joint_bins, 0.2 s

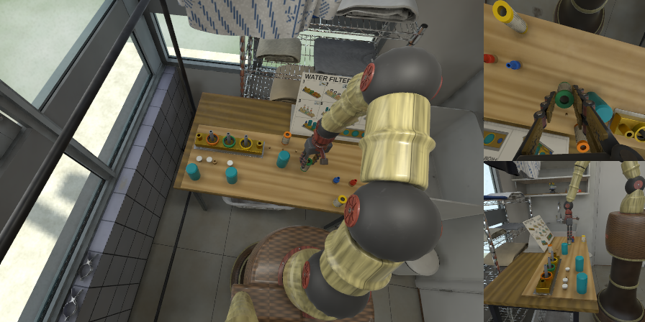R joints 10 23 45 93 1 19 -21, 514 -85 128, 0 0 -100, -17 98 0, 35. Torso joints 400. Base. Camera 42 193 1070, 44 2 -90, 5 -100 0

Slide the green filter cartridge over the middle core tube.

121 117 122 133 128 140 135 0 128 128 128 128
